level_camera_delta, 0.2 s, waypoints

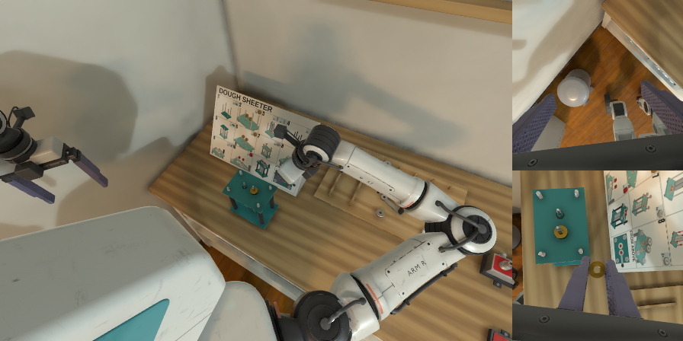R 17 659 404, -29 91 29, 71 0 71, 24. L -523 542 322, 0 100 0, 95 0 30, 128. Base. Camera 890, -8 84 54, 100 10 0

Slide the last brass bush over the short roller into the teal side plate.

R446496500500485500477 L500500500500500500500 B500500500
